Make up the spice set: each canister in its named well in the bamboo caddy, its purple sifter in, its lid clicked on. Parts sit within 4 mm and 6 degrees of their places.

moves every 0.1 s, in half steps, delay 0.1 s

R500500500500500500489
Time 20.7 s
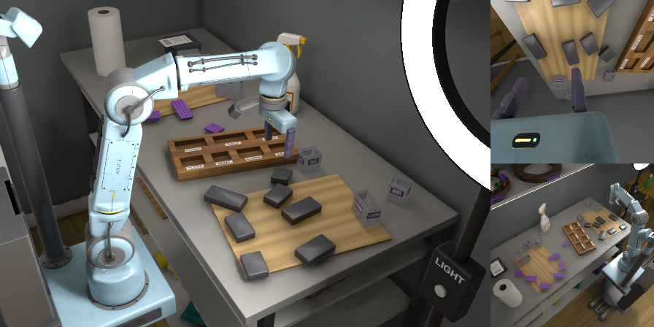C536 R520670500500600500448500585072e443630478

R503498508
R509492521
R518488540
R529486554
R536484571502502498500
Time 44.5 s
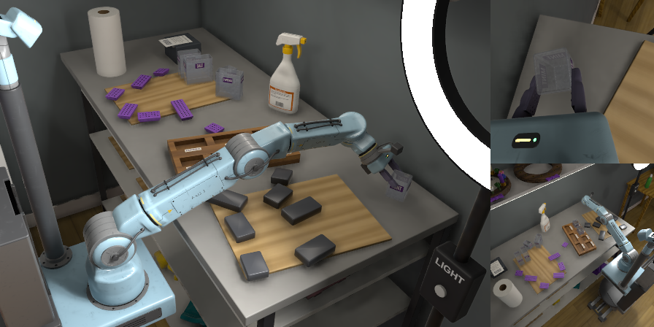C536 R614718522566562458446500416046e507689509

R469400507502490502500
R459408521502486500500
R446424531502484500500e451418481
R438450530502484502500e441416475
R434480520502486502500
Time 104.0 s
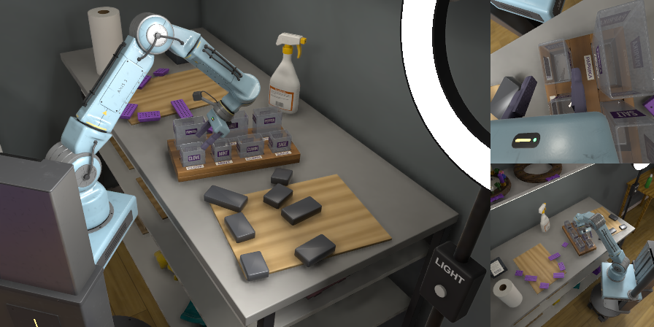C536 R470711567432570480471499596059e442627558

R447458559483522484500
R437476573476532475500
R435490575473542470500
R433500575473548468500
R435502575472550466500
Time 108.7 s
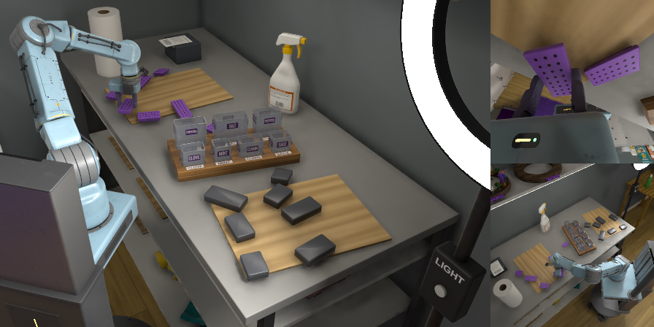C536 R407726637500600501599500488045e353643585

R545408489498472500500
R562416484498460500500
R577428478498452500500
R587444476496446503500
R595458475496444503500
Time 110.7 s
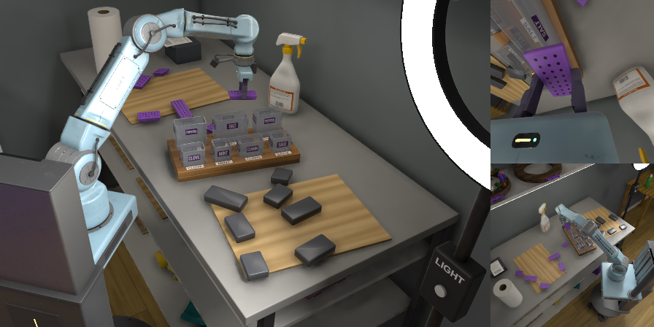C536 R506697610498600491482509598045e438636573

R566516482500486502500
R545516487500494500500
R527518494
R512512498
R504508499
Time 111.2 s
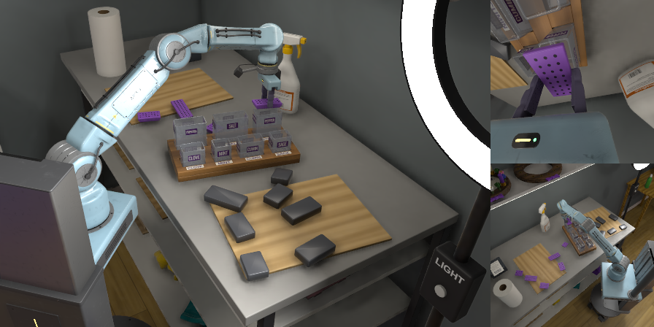C536 R522701606498600490470509595045e453646572

hold
hold
hold
R498506500500498500500
R498510502
R498512502
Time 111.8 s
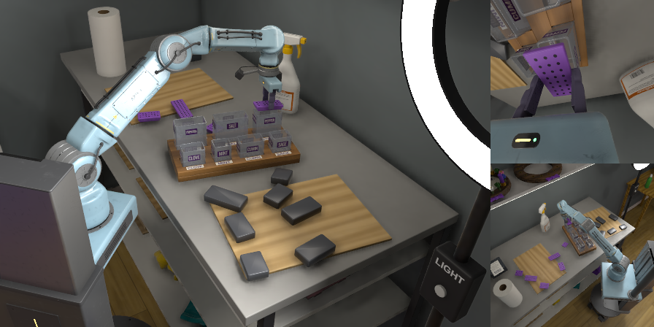C536 R523703605498600490470509595045e453647572

R500512502
R503506504
R503502508502500500500
R503502506508500499500
R502504500512500498500
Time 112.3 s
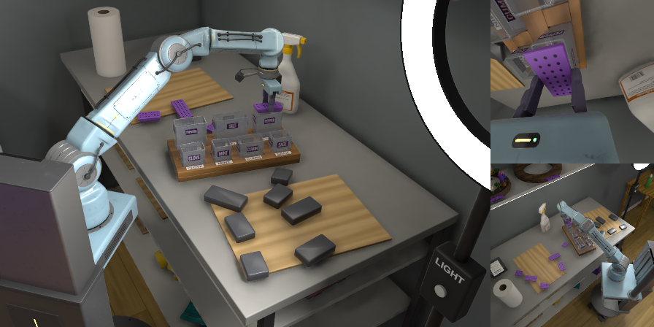C536 R523705607498600491469508595045e453648572

R499504496514500498500e489480492
R498506498512500498500
R498510498
R500516498502500500500
R500524500
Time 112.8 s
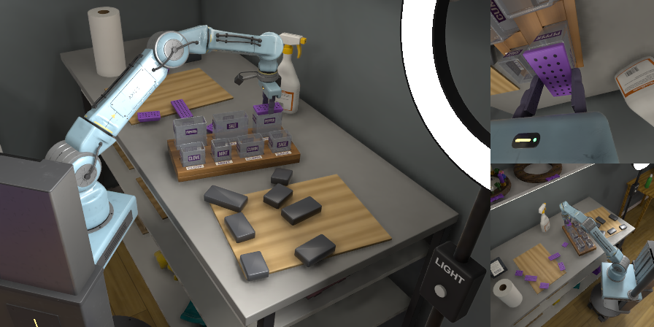C536 R523706606500600500469500595045e451644570

R500528500
R500526500
hold
hold
R500514500500500500513
R498502502
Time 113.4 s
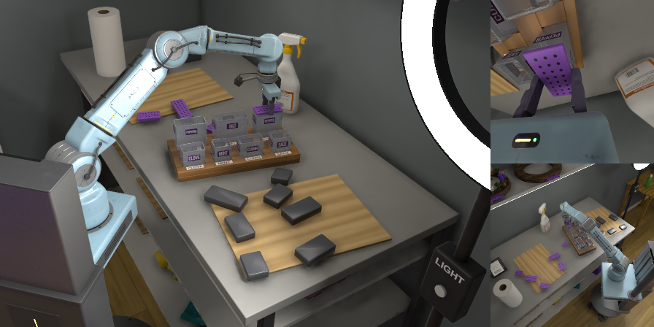C536 R523707606500600501469499595045e451644570

R499496504
R499492506
R499482504
R495472505
R480462511502502502500
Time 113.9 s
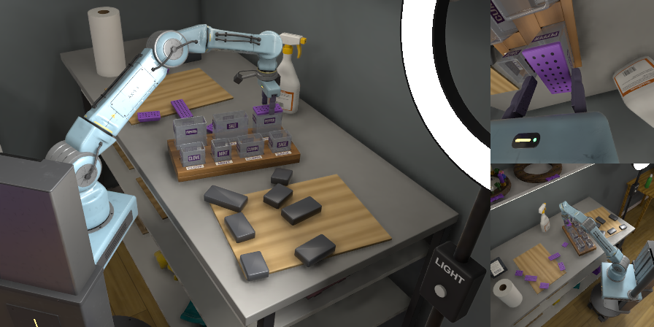C536 R522704607500600501469499595059e451643570

R459462523505508503500
R435472537509520505503
R419482549514532510500
R411488552519544515500
R413494552521550519500
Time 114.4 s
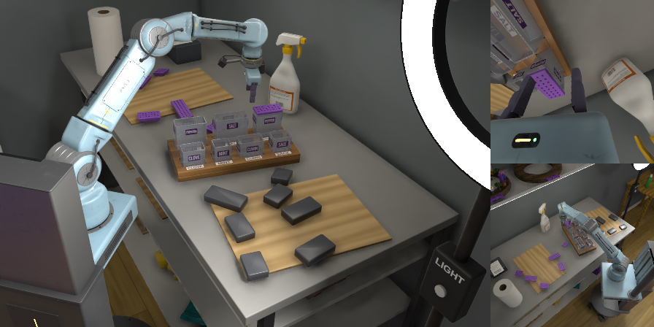C536 R507696616495599510488489599062e441636571

R411496552520552523500
R411496554518550525500
R411502554519550527500
R411506552517550530500
R415516550515548532500
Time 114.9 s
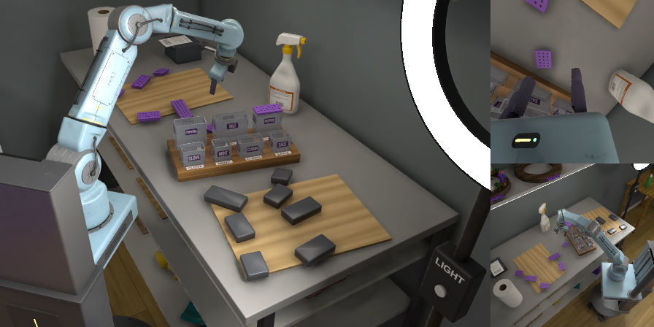C536 R482696631483593533540475588062e427627571

R415528550514546536500e459494512
R422540547512544537500
R430554543512544539500
R444570533510538537500
R459580525510532535500
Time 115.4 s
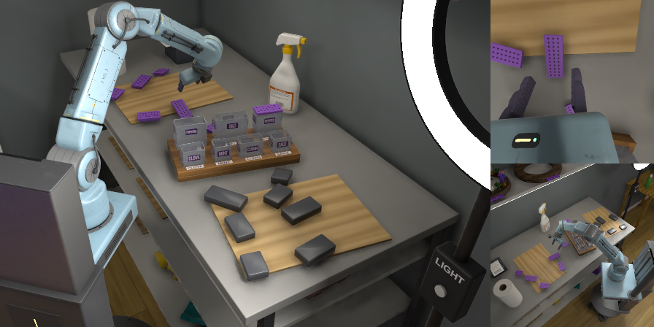C536 R461707643472580554580488559062e418626574

R474576516506522525500
R487564506504512514500
R494546501503506506500
R498530502500502502500
R500516500
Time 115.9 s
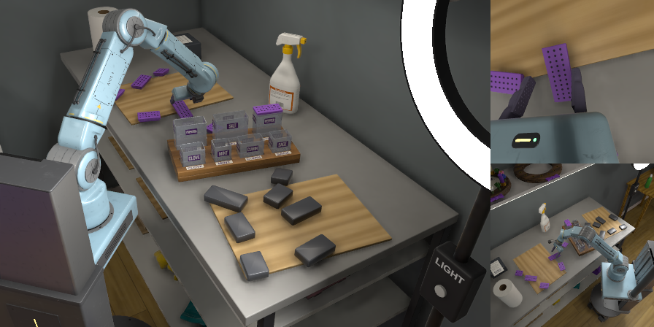C536 R456724646469572561589499546062e421633581

R500508500
hold
hold
hold
R500508502500500502500
R498520502
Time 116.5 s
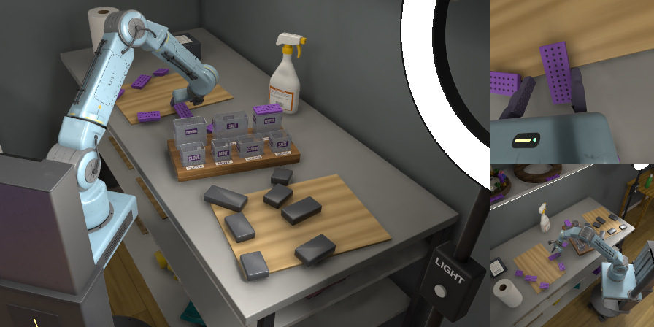C536 R456725647468573561589500546062e421635582

R499530504
R496530503
R494522501
R491510497500500500460
R491502495500500500460
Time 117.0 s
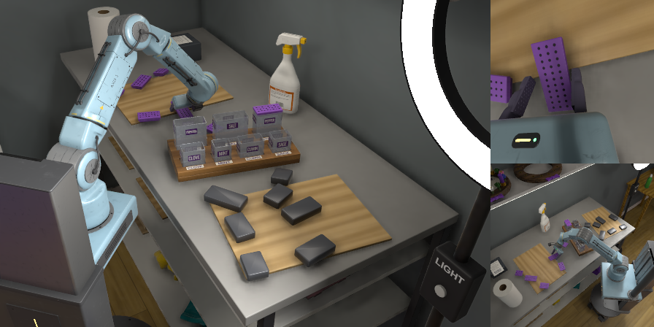C536 R455732647468572561589500546061e423638584

R495500497500500500460
R500500500500500500460
R500500500500500500490
R500500500500500500490
R500500500500500500490
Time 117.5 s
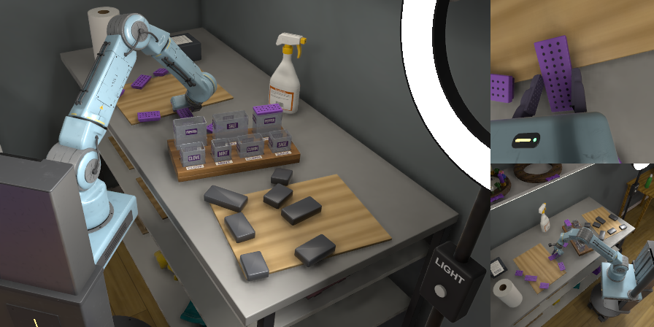C536 R454732647468572561589500546045e422638584

hold
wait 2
R500486500
R500468500500498498500
R502448498499494496500
R503434495497488496500
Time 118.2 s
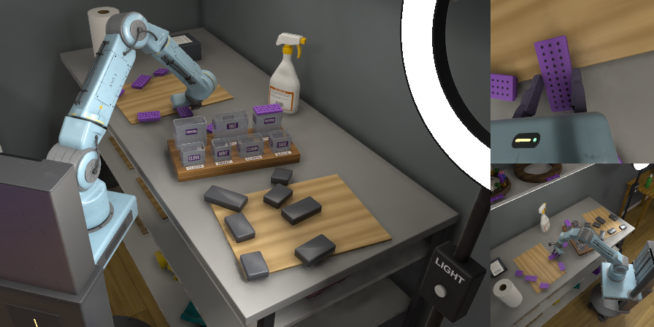C536 R454729647468572561588500547045e421636583

R506420487493474493500
R513412478488460488500
R523412464486450486500
R535420452486444488500
R545434438488440490500
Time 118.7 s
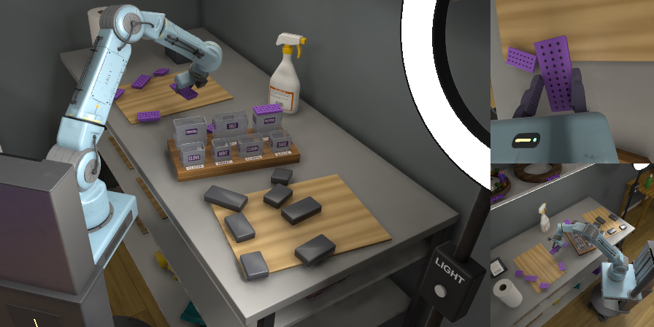C536 R456707642459580545572497570045e421628575

R554450429489440494500
R559468422489438498500
R562484417490438502500
R564494415493438505500
R564500415493440507500
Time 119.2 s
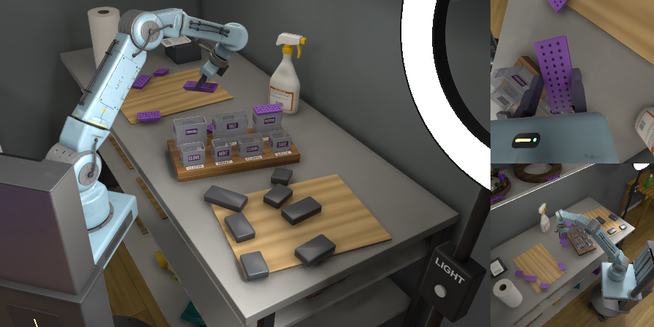C536 R471695622448585509522503597045e436630569

R564508417493444509500
R562512419494448511500
R554516431496462511500
R541520449497478509500
R525522468499490504500
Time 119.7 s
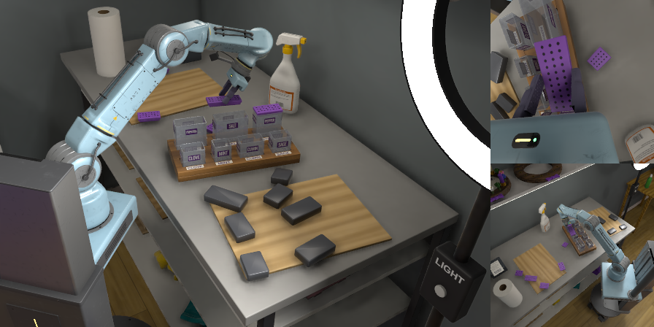C536 R488697601445581479474508596045e452639564

R514520484500496500500
R505512493
R502506498
hold
hold
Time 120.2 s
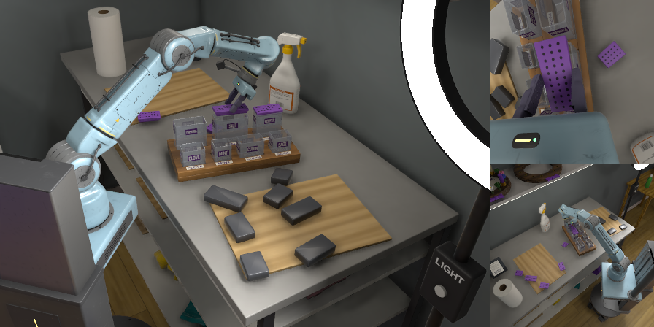C536 R491701596445580475469508595045e455641563

hold
R500506500
R500512500
R500514500498498500500
R500510500
R503506504500500500500
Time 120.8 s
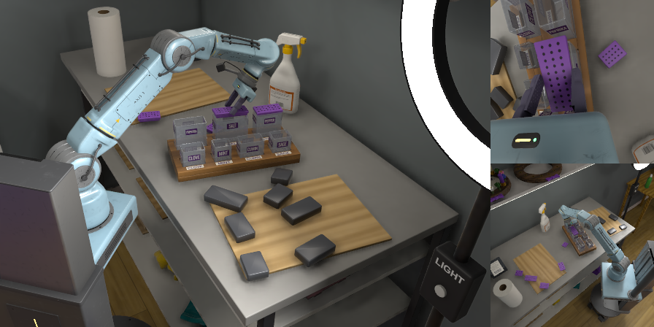C536 R491703596445580475469508595045e456642563

R503502508502500500500
R503502506506500499500
R500504500512500500500
R499504496514500500500
R499504496512500498500
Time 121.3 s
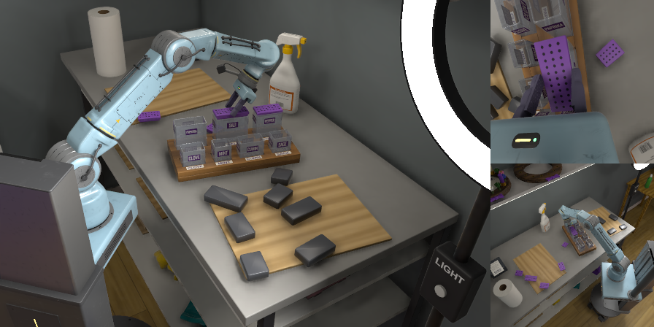C536 R492704597445581478469504595045e456642563

R498510498
R498514498
R500518500
R500520500
R500522500
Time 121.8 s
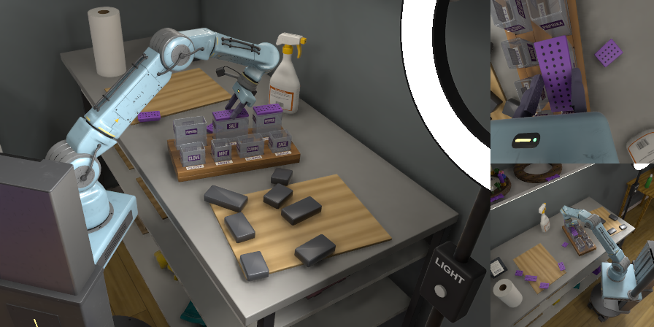C536 R492705596445582482469500595045e456640562

hold
hold
R500512500500500500513
R498502502
R497498505
R497494509
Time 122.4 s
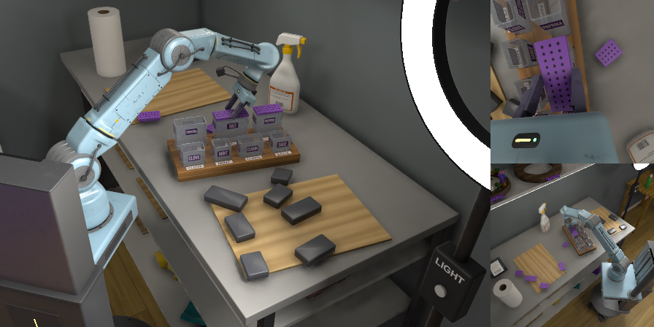C536 R492705596446582482469500595045e455640562

R497480507
R497468505
R480460511
R455460525
R427470540
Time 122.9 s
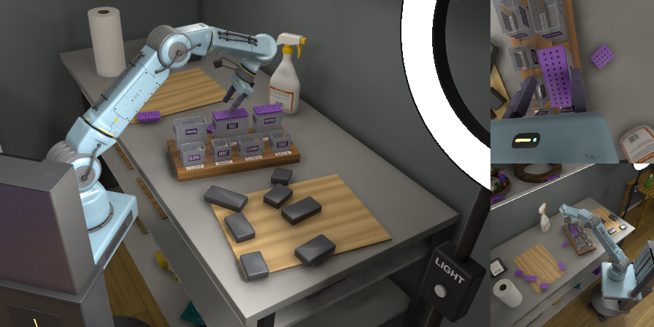C536 R488698599446582482469500595058e453638561

R412482548500502500500
R405490551500504500503
R403492552
R405496551500502500500
R405498553500504500500
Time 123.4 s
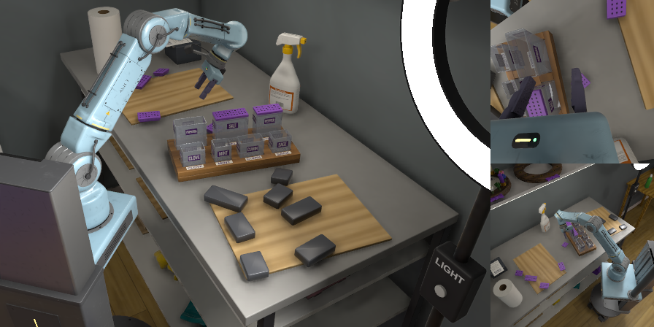C536 R463694612445582483471500596061e439629565

R405502553e445486521
R405508551500504500500e447490523
R407518551e451494522
R408526549502504502500
R412542546
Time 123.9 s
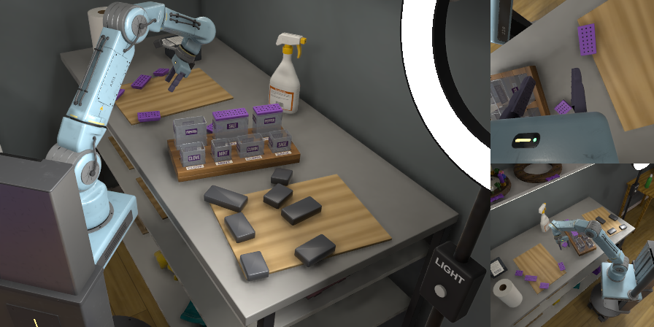C536 R437697626445582485474500597061e425626570

R422558543500502500500
R437576536500504500500
R450588528
R468582517
R485568508
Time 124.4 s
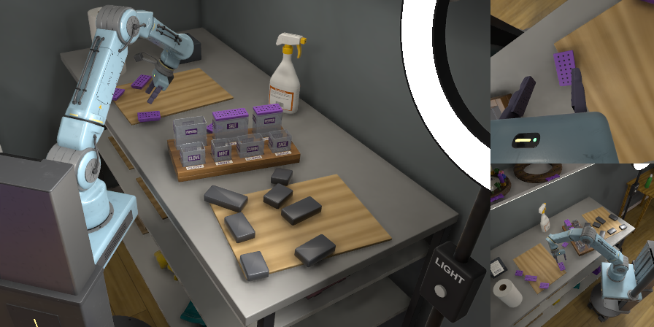C536 R419715636444582487477499597061e417631580

R494550503500502500500
R498534500
R500518500
R502508500
hold
